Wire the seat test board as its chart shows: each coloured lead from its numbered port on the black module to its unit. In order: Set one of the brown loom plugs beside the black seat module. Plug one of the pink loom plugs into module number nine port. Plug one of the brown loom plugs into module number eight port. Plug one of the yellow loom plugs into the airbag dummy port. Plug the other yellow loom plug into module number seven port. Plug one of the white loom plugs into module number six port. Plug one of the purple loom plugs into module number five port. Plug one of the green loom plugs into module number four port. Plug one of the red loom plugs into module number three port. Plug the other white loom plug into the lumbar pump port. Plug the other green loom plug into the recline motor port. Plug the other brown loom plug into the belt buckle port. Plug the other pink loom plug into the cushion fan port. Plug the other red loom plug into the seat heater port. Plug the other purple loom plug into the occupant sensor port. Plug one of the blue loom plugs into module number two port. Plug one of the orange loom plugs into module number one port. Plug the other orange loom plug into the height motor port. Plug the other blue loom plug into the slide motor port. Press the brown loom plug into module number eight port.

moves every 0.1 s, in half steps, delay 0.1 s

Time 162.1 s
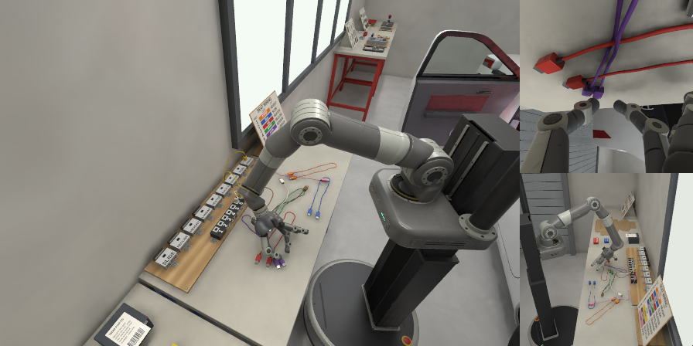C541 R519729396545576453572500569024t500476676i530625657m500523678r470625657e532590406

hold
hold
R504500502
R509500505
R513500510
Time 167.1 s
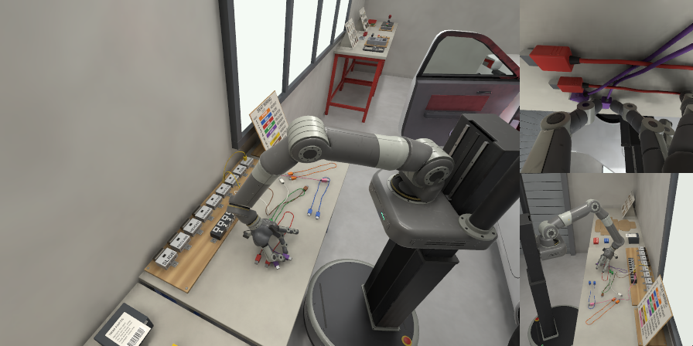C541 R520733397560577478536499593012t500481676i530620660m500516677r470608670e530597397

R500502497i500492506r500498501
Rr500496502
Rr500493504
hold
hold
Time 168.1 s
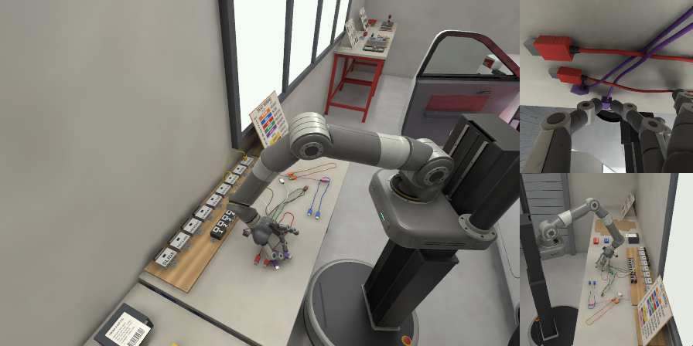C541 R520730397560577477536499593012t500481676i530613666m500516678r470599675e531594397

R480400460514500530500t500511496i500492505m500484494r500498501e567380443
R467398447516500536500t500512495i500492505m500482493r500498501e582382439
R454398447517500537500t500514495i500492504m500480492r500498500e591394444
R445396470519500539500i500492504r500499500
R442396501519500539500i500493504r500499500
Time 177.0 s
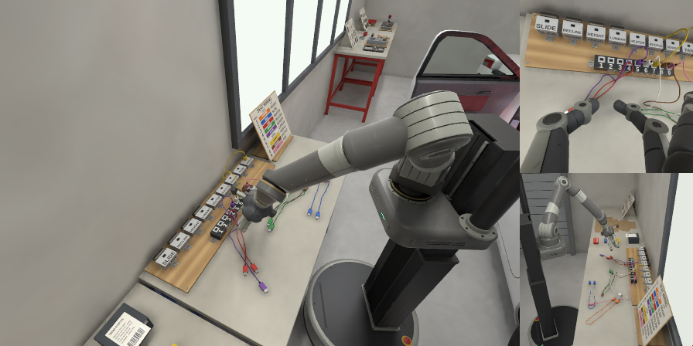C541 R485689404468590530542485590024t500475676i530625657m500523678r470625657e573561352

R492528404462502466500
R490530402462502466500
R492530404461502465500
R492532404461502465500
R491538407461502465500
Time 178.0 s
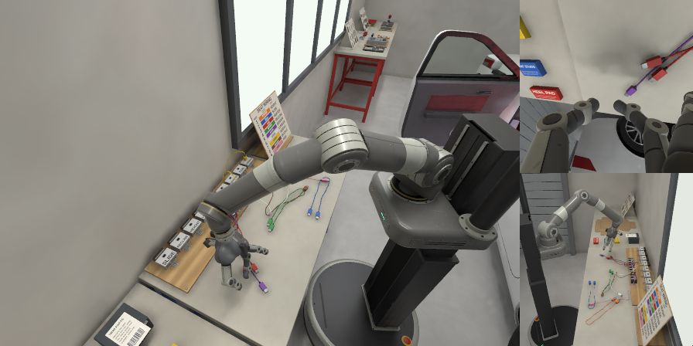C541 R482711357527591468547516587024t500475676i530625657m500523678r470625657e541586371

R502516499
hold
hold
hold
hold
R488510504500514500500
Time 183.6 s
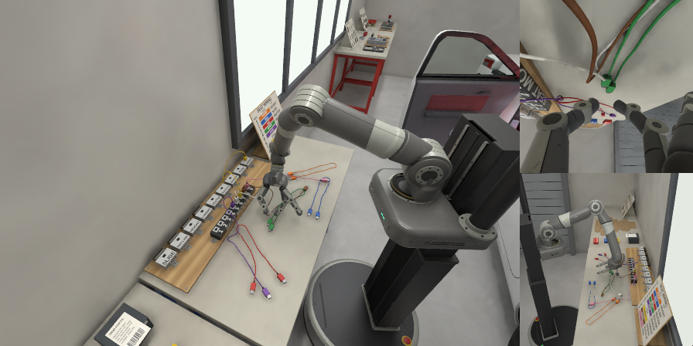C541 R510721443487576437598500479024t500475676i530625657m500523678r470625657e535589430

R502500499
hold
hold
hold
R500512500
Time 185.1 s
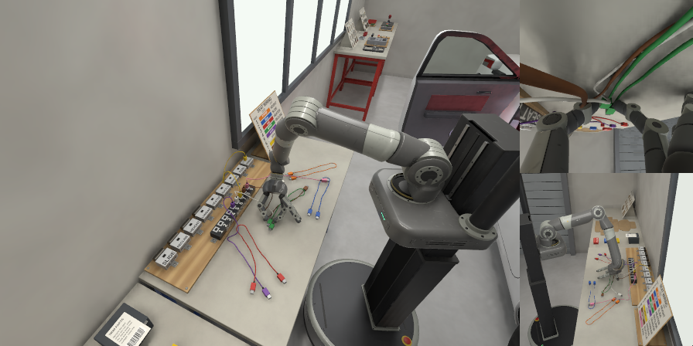C541 R510733443486577437598500479024t500475676i530625657m500523678r470625657e532599432

Rt500504500m500496500
Rt500505500m500495500
Rm500495500
Rt500505500m500495500
Rt500501500m500499500
Rt500506498i500497502m500491497r500498502
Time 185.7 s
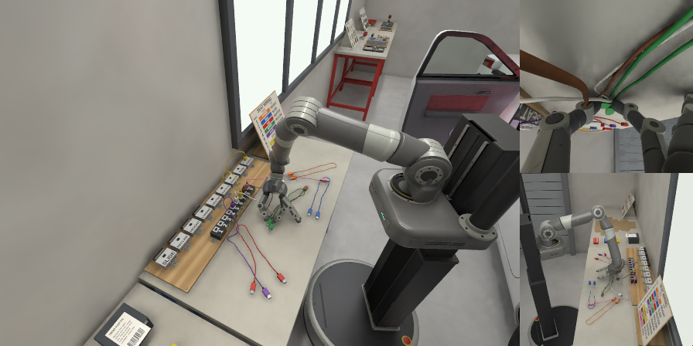C541 R510733443486577437598500479017t500479676i530625657m500519679r470625657e532599432

Rt500511496i500494506m500483493r500494505
Rt500515494i500493506m500478490r500493506
Rt500513495i500492506m500481492r500492506
Rt500514495i500492506m500480492r500492506
Ri500492506r500492506
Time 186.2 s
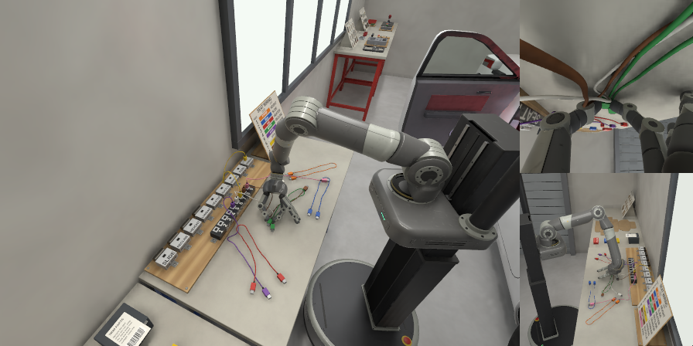C541 R510733443487577437598500479013t500480676i530621660m500516677r470618662e532599432

Ri500492506r500492505
Rr500492505
Ri500492506r500492505
Rr500492505
R500500497r500492505
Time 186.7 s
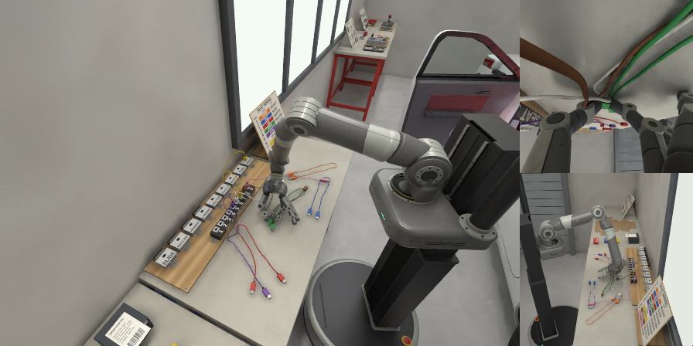C541 R510733444487577437598499479013t500480676i530618663m500516677r470606670e532599432

R511484491i500492506r500492504
R523462481
R540428480498502501500t500512495i500492505m500484493
R550400488497504500500t500511496i500492505m500486495r500497501e532412482
R545388508494510499500t500512495i500492505m500483493
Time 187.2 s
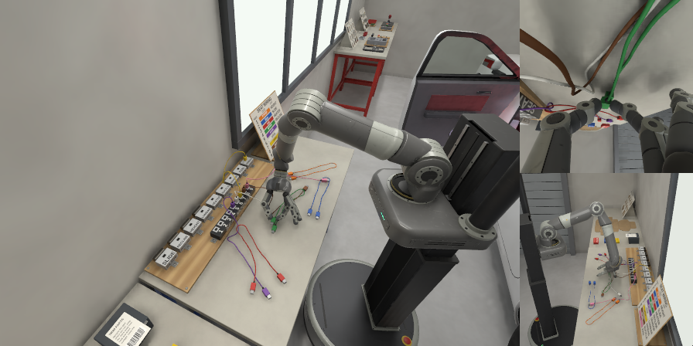C541 R514727441487577437598500479013t500480676i530610668m500516677r470596676e535589429

R537388529492516499500t500513495i500492504m500481493
R535396556492520499500t500514495m500480492
R539408577493520498500i500496502
R542420590497520497500i500496502
R543428594502522496500
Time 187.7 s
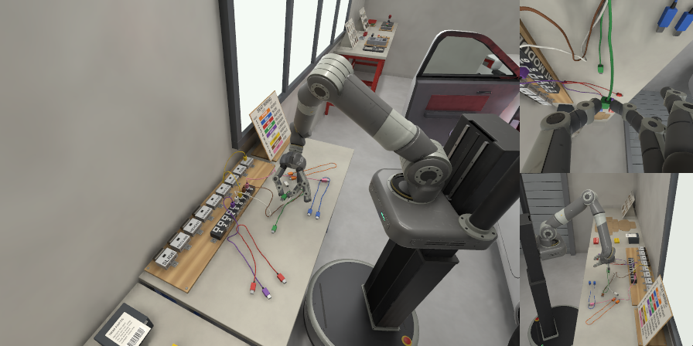C541 R526695451476574437593499463013t500480676i530599675m500516677r470594676e548567432

R544430596503520495500
R542430597505518493500
R542432597508518491500
R542432597511518491500
R542432597511516491500
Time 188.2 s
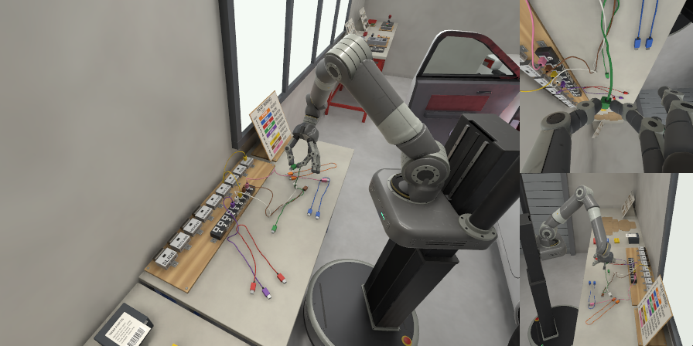C541 R538676478469579446584496446013t500480676i530596676m500516677r470594676e559558439

R541434595511514491500
R539438599512514490500
R539440599514514489500
R541438598513514487500
R540440597513512487500
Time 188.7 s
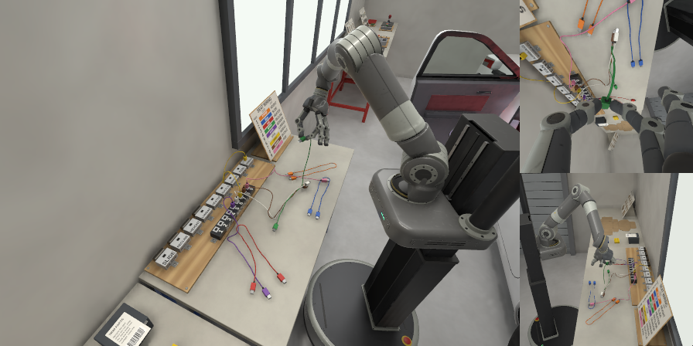C541 R549659503469586459575496434013t500480676i530596676m500516677r470594676e566554444

R535448588512510490500
R529454574511510491500
R521464555508508494500
R513478536506504495500
R505492516
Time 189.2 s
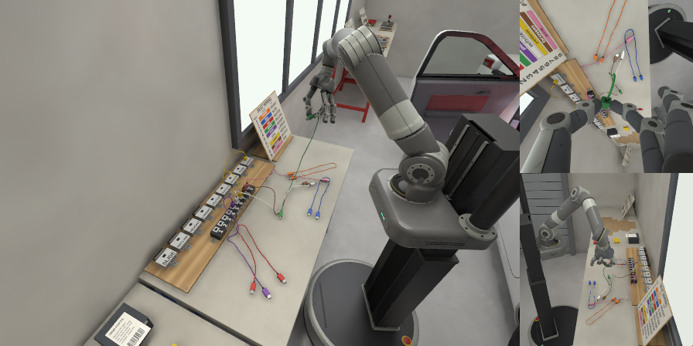C541 R559644528475593472567496426013t500480676i530596676m500516677r470594676e570556451

Rt500510496i500498500m500487495
R500500500t500507497m500492497
hold
hold
Rt500507498i500501500
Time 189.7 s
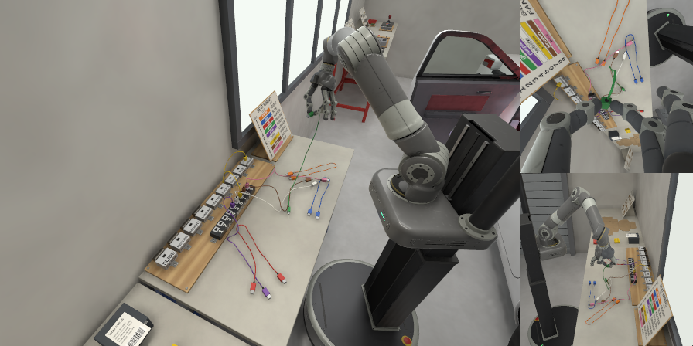C541 R560643530476594474567496425014t500480676i530593676m500517678r470594676e570557452

hold
hold
hold
hold
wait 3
R501498502
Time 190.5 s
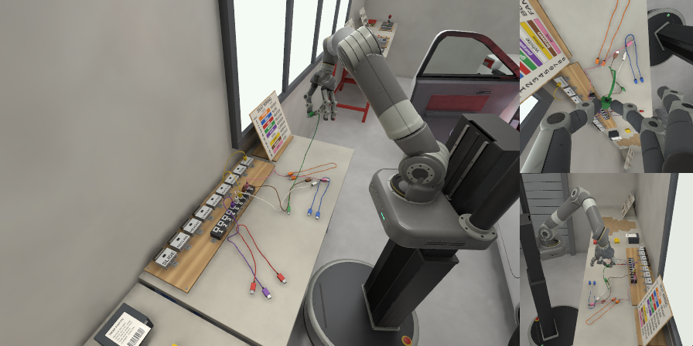C541 R560643530476594474567496425014t500480676i530595676m500517678r470594676e570557452

R510492515503500497500
R520486530507498492500
R531480547510496487500
R538474562513496484500
R540470568515496483500
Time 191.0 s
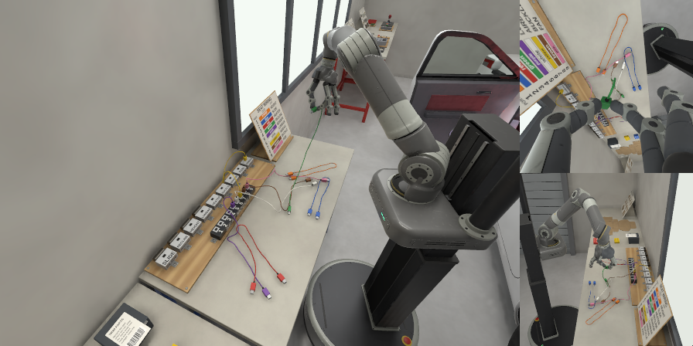C541 R565639539484596479568495427014t500480676i530595676m500517678r470594676e570558455

R540470568515494483500t500508497m500488496r500501500
R541470567515494483500t500510496m500486495
R541472567515496483500t500511496m500484494
R538474562514496486500t500512495m500483493
R533478553513496487500t500513495m500481492
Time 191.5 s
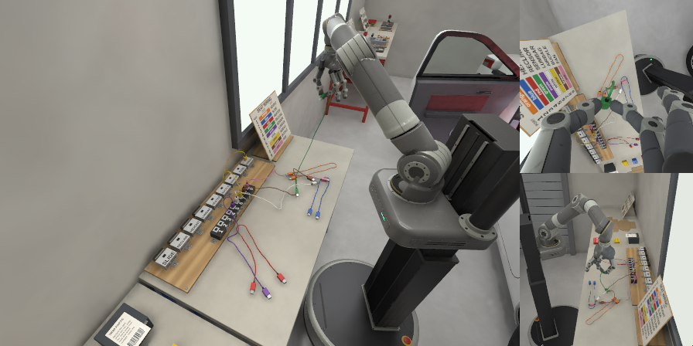C541 R577631558500600491570493429013t500480676i530595676m500516678r470595676e573564464

R524482540510498490500t500514494m500480491
R517488527507498492500r500499500
R509494514t500512495m500483493
Rt500508497i500499500m500490496r500499500
Rt500506498m500492497
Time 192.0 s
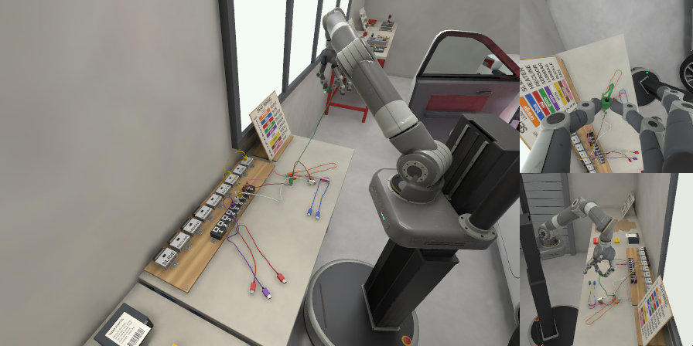C541 R582628566507600497571492430012t500480676i530595676m500516677r470594676e575568470

hold
Ri500501500m500491497
hold
hold
hold
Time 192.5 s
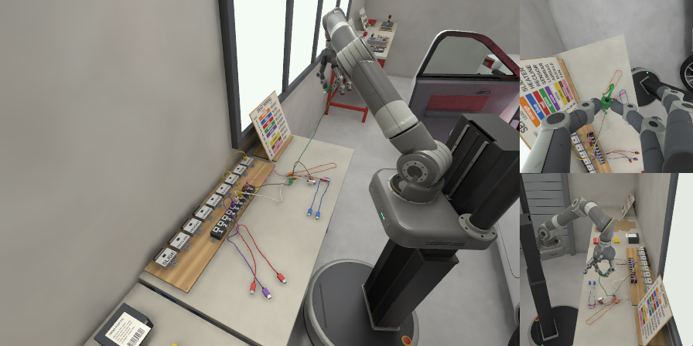C541 R582628566507600497571493430014t500480676i530595676m500517678r470594676e575568470

hold
hold
hold
hold
hold
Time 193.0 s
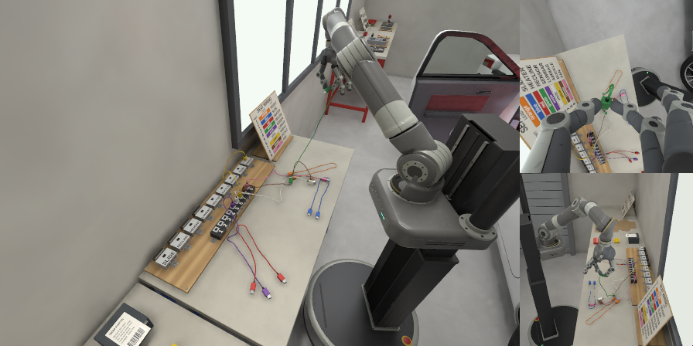C541 R582628566507600497571493430014t500480676i530595676m500517678r470594676e575568470

hold
hold
hold
hold
hold
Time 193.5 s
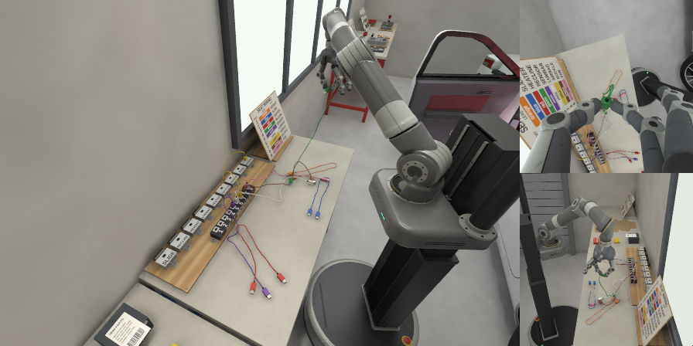C541 R582628566507600497571493430014t500480676i530595676m500517678r470594676e575568470

hold
hold
hold
R497480493500496500500
R493458482500490500500
R487432472500486500500
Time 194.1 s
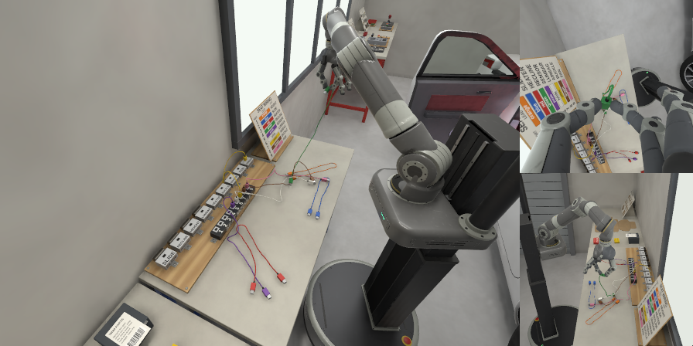C541 R581626566507600497572493431014t500480676i530595676m500517678r470594676e575567469

R484416464500482500500
R482412458500480500500t500508497m500488496r500501500
R479414455500480500500t500509497m500486495
R476420448500480500500t500511496m500484494
R469428440499480498500t500512495m500483493
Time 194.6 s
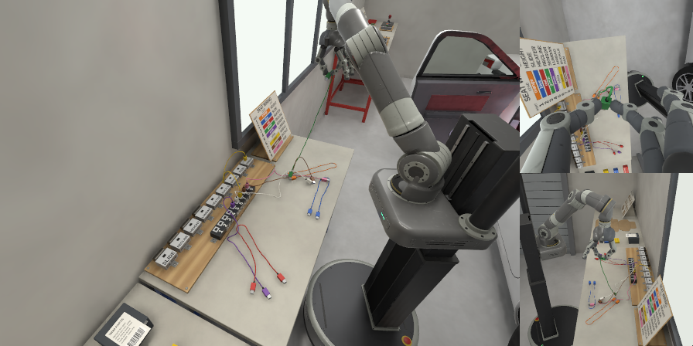C541 R577604556507600499583493444013t500480676i530595676m500516678r470595676e578557460

R466436432499480498500t500513495m500481492
R462444428497478500500t500514495m500480492
R461448423497480500500
R461452423499480498500
R464456426499482498500
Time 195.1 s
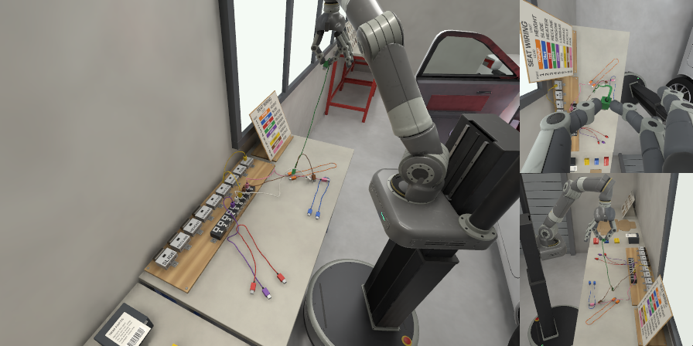C541 R569589539507600501592493460012t500480676i530595676m500516677r470595676e580545443

R468462436497484500500
R475472453497488500500
R483482470497492500500
R492492483
R498498494500498500500
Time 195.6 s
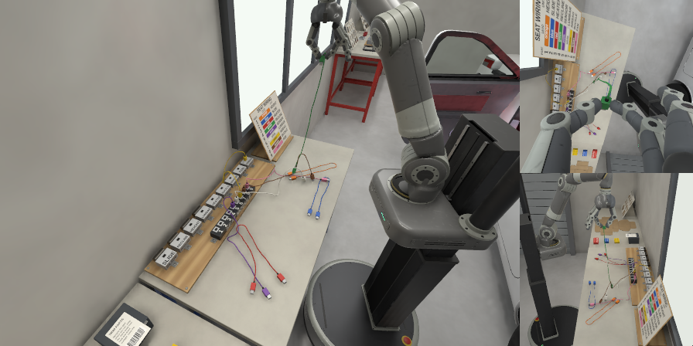C541 R560578522508600502596493475012t500480676i530595676m500516677r470595676e583539431

hold
hold
hold
R491508479
R483516454
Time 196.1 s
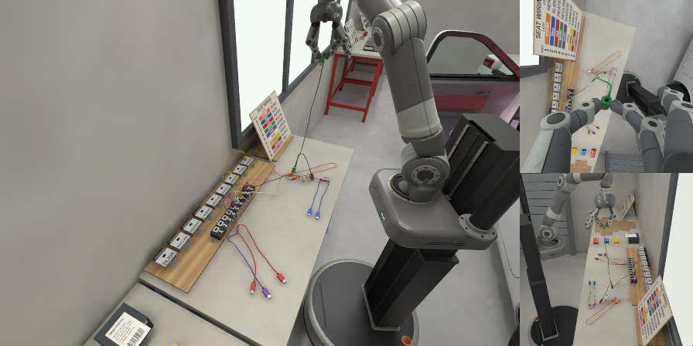C541 R559578521507600502597493475012t500480676i530595676m500516677r470595676e583539431

R475522430501496502500e543470442
R469526414501492504500e568464437
R468530410502486506500e588464444
R468534413503480510500
R466538414504474512500
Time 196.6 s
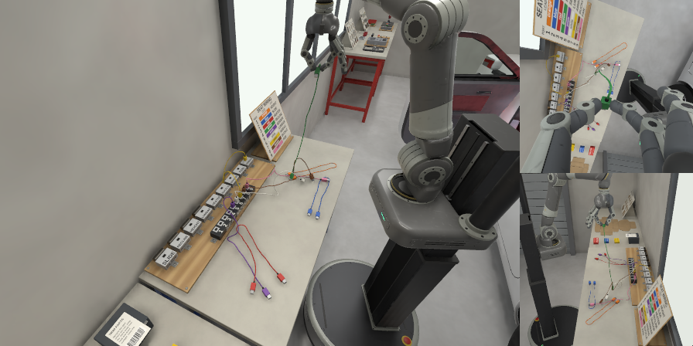C541 R552585502504600503598496482012t500480676i530595676m500516677r470595676e598531416

R465552412504470512500
R464568414506466511500
R463584419506464508500
R465592425505464506500
R466596430504464505500
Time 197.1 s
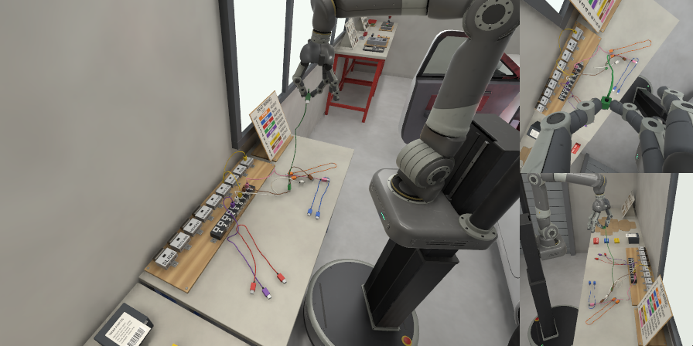C541 R542602479493599508599506512012t500480676i530595676m500516677r470595676e627528415

R466598432505464503500
R462598438508464504500
R457598440509464505500
R449598446511466507500
R441596455512468508500
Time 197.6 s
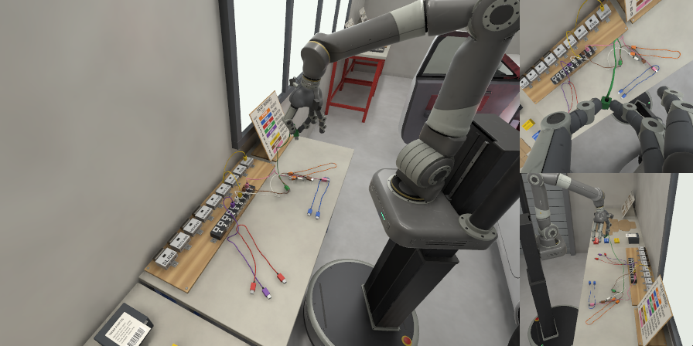C541 R531629460486598511589507546012t500480676i530595676m500516677r470595676e625527414

R433594464514468511500
R425594468516470513500
R425592471520472515500
R425594474522474518500
R426594472524476520500e392536443
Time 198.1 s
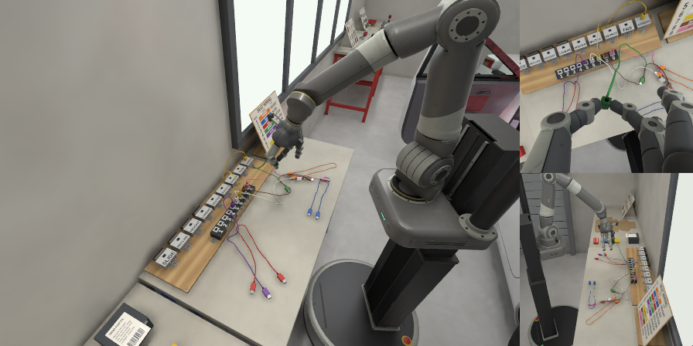C541 R512656449473594520570505571012t500480676i530595676m500516677r470595676e602529405

R425592474525478518500
R424586479525482518500
R425582484524484520500
R423578490525486521500e395582441
R415578497528486521500e395592453
